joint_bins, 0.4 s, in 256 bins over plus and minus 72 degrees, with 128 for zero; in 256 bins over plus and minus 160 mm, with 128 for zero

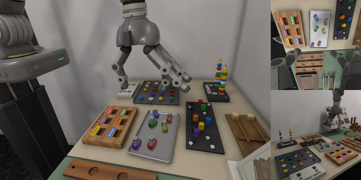R joints -8 29 -16 105 -3 55 -25, 590 -43 222, 0 1 -100, 100 -6 0, 95, tips 0 -60 176, 30 122 159, 0 58 178, -30 122 159. Torso joints 827. Base. Camera 717 -415 391, -34 84 -43, 94 32 -11

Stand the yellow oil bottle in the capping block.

128 127 128 129 128 128 128 161 128 128 128 128 128 128 128 128 128 128 128 128 128 155 130 144
